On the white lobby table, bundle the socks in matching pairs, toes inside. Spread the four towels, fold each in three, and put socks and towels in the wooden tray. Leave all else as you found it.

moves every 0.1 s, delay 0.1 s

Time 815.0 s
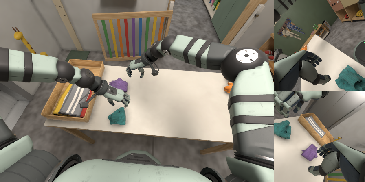C558 R499631354500600500401500517046t513510605i517568605m503568605r489569602e562559302 L479632311507600499401507509046t512490605i518431605m503432605r489431602e400540290 E505558

B501426500
B501428500
B500430500
L499500499 B500431501
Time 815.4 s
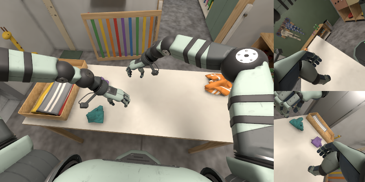C558 R499631354500600500401500517046t513510605i517568605m503568605r489569602e562559302 L479632311507600499401507509046t512490605i518431605m503432605r489431602e399540290 E505558

B500435500
B500439500
B500442500
B500447500
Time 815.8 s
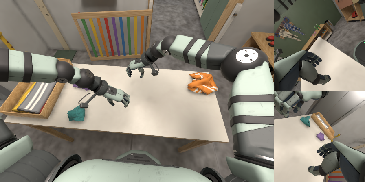C558 R499631354500600500401500517046t513510605i517568605m503568605r489569602e563559302 L479632311507600499401507509046t512490605i518431605m503432605r489431602e400540290 E505558

B500453500
B500458500
B500463500
B500470500
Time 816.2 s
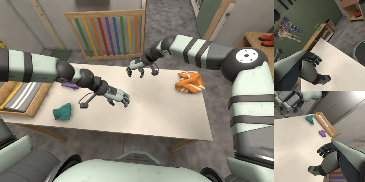C558 R499631354500600500401500517046t513510605i517568605m503568605r489569602e564559302 L478632311507600499401507509046t512490605i518431605m503432605r489431602e401540290 E505558

B500477500
B500483500
B500489500
hold
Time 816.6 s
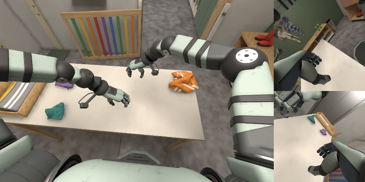C558 R499631354500600500401500517046t513510605i517568605m503568605r489569602e565559302 L478632311507600499401507509046t512490605i518431605m503432605r489431602e402540290 E505558

hold
hold
hold
hold
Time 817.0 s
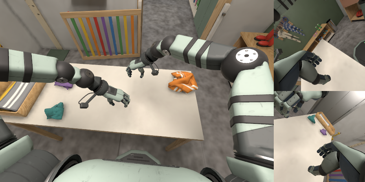C558 R499631354500600500401500517046t513510605i517568605m503568605r489569602e567559302 L479632311507600499401507509046t512490605i518431605m503432605r489431602e404540290 E505558

hold
E497500
E479494
E452486
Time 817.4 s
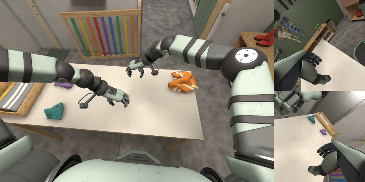C558 R498631354500600500401500516046t513510605i517568605m503568605r489569602e566559302 L478632311507600499401507508046t512490605i518431605m503432605r489431602e403540289 E505558

E429479
E425477
E444483
hold
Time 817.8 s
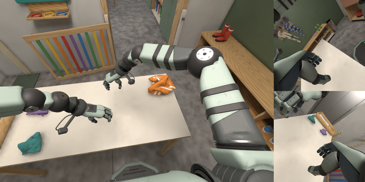C554 R465633348500600500401500490046t513510605i517568605m503568605r489569602e545560316 L458633302507600501402507482046t512490605i518431605m503432605r489431602e391541261 E489553

hold
hold
hold
hold
hold
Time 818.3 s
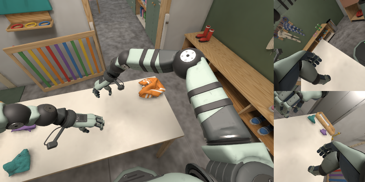C552 R457633345500600500402500483046t513510605i517568605m503568605r489569602e538561319 L453634298507600501403507475046t512490605i518431605m503432605r489431602e389542253 E485552

R512501501501507502500t500501500i500499500m500499500r500499500 L497499501500499500500t500499500i500501500m500501500r500501500
R523502502501514504500m501500500r500497500 L494498503500498499500m500501500r500503500
R529502503501517505500t500508500i500496500m500498500 L493498504501497499500t501492499i500504500m500502500
R528502503501517504500t500501500i500499500r500499500 L493498504501497500500t500499500i500501500m500501500r500501500
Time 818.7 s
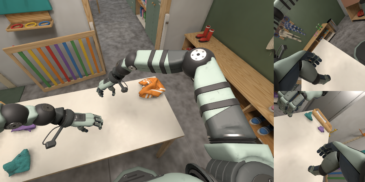C552 R463634346497600501400497495045t513510605i517568605m503568605r489567602e546561320 L451634299508600502404508473045t512490605i518432605m503432605r489433602e389542252 E485552

R527503503501517504500t500503500i500498500r500499500 L492498504500497500500t500498500i500502500m500501500r500501500
R526503503501517504500t500499500m500499500 L491498504500497499500m500501500
R527503503502517504500 L492498504500497499500
R527503503502517504500e531509495 L492498504501497499500m500501500
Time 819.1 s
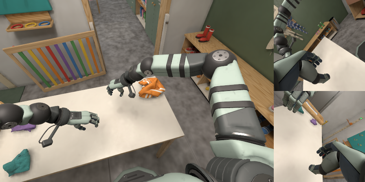C552 R474636348492600505403491520040t513513605i517565605m503566605r489566602e561563319 L447633301508600502405509469040t513487605i518434605m503434605r489434602e387543249 E485552

R527503503501517504500 L492498504501497499500
R527503503501517504500 L492498504500497500500
R527503503501517504500 L492498504500497500500
R526503503501516504500 L492498504501497499500
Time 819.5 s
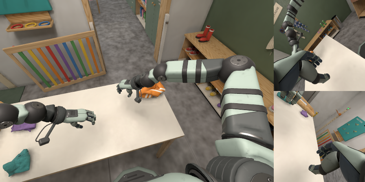C552 R485637350488599510412485544040t513513605i517565605m503566605r489566602e574565317 L443632303509600503407510465040t513487605i518435605m503434605r489434602e385543247 E485552

R526503503501516504500 L492498504501497499500
R527503503502517504500 L492498504500497499500
R527503503502517505500 L492498504500497499500
R526504503502517504500 L492498504
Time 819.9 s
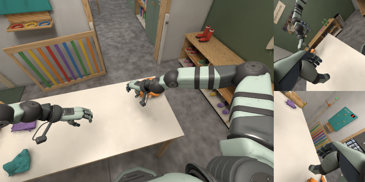C552 R497639352484597516428477566040t513513605i517565605m503566605r489566602e586569311 L439632306511599504409512460040t513487605i518435605m503434605r489434602e384545245 E485552

R523506503502517503500e513512494 L492498503501497500500
R520508502503516502500 L491498503501497499500
R519510502503516501500 L490498503500497499500
R519510502503516500500 L490498503500497499500
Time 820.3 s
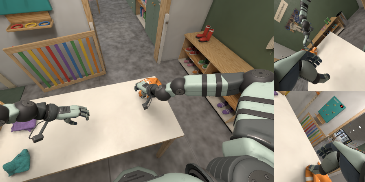C552 R506642353486596524447472580040t513513605i517565605m503566605r489566602e591573309 L435631308512599505411513457040t513487605i518435605m503434605r489434602e383545243 E485552

R519510502504516501500 L491498503501497500500
R519510502504517501500 L491498504501497500500
R520510502503517501500 L491498504501497499500
R519510503504516501500 L491498503500497499500
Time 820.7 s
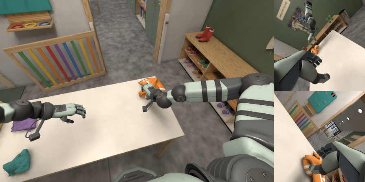C552 R514646355491595530465468588040t513513605i517565605m503566605r489566602e592575308 L432631310512599507413514453040t513487605i518435605m503434605r489434602e382546242 E485552

R519510502504516501500 L491499503500497499500
R519510502504517501500 L491498503501497499500
R519510503503517501500 L491498503501497499500
R519510503503516501500 L491498503501497500500
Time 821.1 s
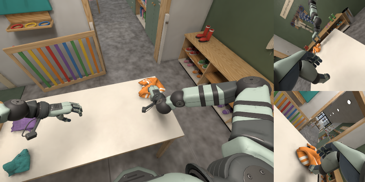C552 R523651356498593538491462592040t513513605i517565605m503566605r489566602e591581309 L427630311513599508415516449040t513487605i518435605m503434605r489434602e381547240 E485552

R519510503504516501500 L491499504500497500500
R519510503504517500500 L491498504500497499500
R519511503503517501500 L491498503500497499500
R519510502503515501500 L492498503501497500500
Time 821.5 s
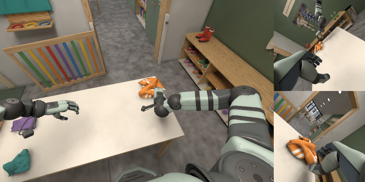C552 R530655358506591541511458590040t513513605i517565605m503566605r489566602e591589307 L424630313514599509418517446040t513487605i518435605m503434605r489434602e381548239 E485552

R512505501503510500500 L495499501
R504501499501504500500
L500499499
hold
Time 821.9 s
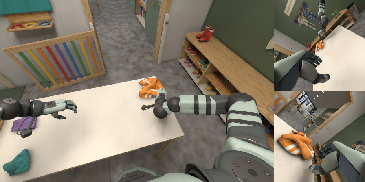C552 R534657358510590543522456587040t513513605i517565605m503566605r489566602e592596305 L422629314514599510419517444040t513487605i518435605m503434605r489434602e380548239 E485552

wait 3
R499500500 L500500498
hold
hold
L500499499
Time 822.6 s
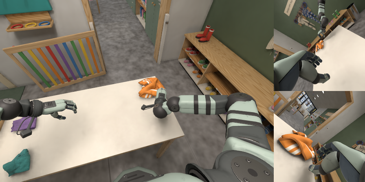C552 R534657358510590543521456587040t513513605i517565605m503566605r489566602e591596305 L422630314514599510419517444040t513487605i518435605m503434605r489434602e380548238 E485552

hold
R499502501502500500500t500497500i500504500m500503500r500503500
R498507505504501499500
R497510509506502498500r500503500
R497511510507503498500
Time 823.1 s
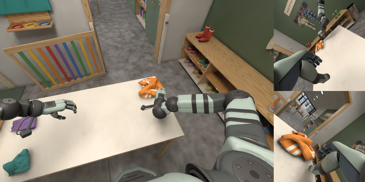C552 R533659360512588546522453585045t513511605i517568605m503568605r489568602e586594309 L421629314514599510419517444040t513487605i518435605m503434605r489434602e380548239 E485552

R497511509507503498500
R497511509506502498500
R497511510507502498500
R497511510507503498500
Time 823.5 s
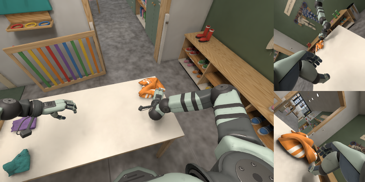C552 R532663364516583553523445580046t513510605i517569605m503569605r489569602e579593313 L422629314514599510419517444040t513487605i518435605m503434605r489434602e380548238 E485552

R497509507505502499500
hold
R500500500501500500500
hold
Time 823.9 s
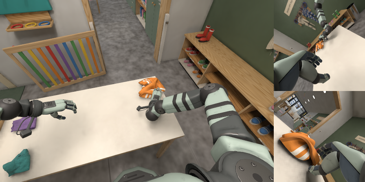C552 R531667368518579559524439575046t513510605i517569605m503569605r489569602e572595315 L422630314514599510419517444040t513487605i518435605m503434605r489434602e380548238 E485552

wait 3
R501500499
hold
R501500499
hold
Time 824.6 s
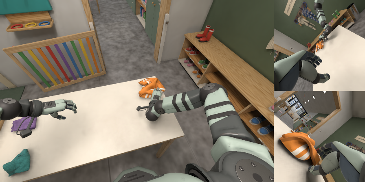C552 R531667368518579559524438575046t513510605i517569605m503569605r489569602e571595315 L421629314514599510419517444040t513487605i518435605m503434605r489434602e380548238 E485552

hold
R502500502
R503501504
R504501506
R504501506
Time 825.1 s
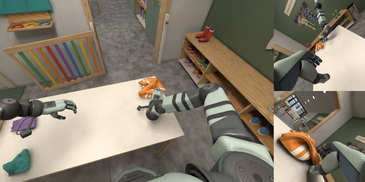C552 R532667369518579559524438575046t513510605i517569605m503569605r489569602e571595316 L422629314514599510419517444040t513487605i518435605m503434605r489434602e380548238 E485552

R503500505
R503499505
R503499505
R503499505
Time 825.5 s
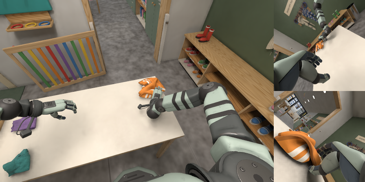C552 R533667372519579559524438575046t513510605i517569605m503569605r489569602e571594316 L422629314514599510419517444040t513487605i518435605m503434605r489434602e380548238 E485552

R503499505
R503499505
R503499505
R503498505
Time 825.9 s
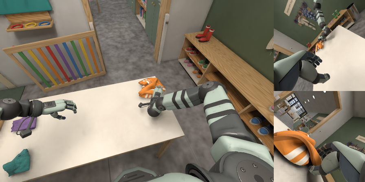C552 R534667374518579559524438575046t513510605i517569605m503569605r489569602e570593316 L422629314514599510419517444040t513487605i518435605m503434605r489434602e380548238 E485552

R503497504
R503497504
hold
hold
